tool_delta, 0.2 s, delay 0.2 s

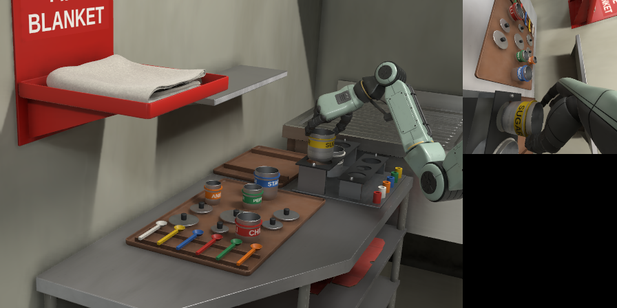R 291 534 1976, -22 76 61, -95 -1 -33, 47, tips 20 10 149, 20 100 150, 8 54 76, -14 51 67. Base. Camera 716, 1 30 95, 100 -5 0

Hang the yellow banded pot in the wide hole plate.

R505501506499500500485t500512499i501488499m500500500r500500500 B500500500
